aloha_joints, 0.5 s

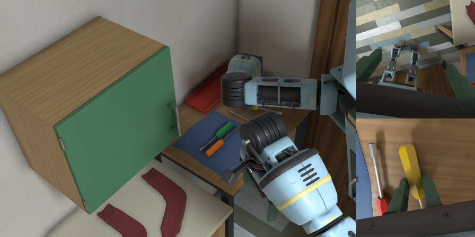R joints 98 33 115 97 98 68 -86, 115 -690 31, -2 -1 -100, -72 -69 2, 24. L joints 118 1 -67 75 99 -116 79, 431 -31 413, -1 0 -100, 0 -100 0, 110. Torso joints 492. Base. Camera 747 514 1266, -19 -70 -69, -94 34 -8
[2.053, 0.025, -1.171, 1.308, 1.724, -2.018, 1.370, 1.00, 1.708, 0.576, 2.010, 1.686, 1.705, 1.183, -1.501, 0.22, 0.492, 0.000, 0.000, 0.000]

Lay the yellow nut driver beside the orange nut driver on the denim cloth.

[2.053, 0.025, -1.171, 1.308, 1.724, -2.018, 1.370, 1.00, 1.834, 0.391, 1.917, 1.858, 1.647, 1.204, -0.863, 0.14, 0.492, 0.000, 0.000, 0.000]
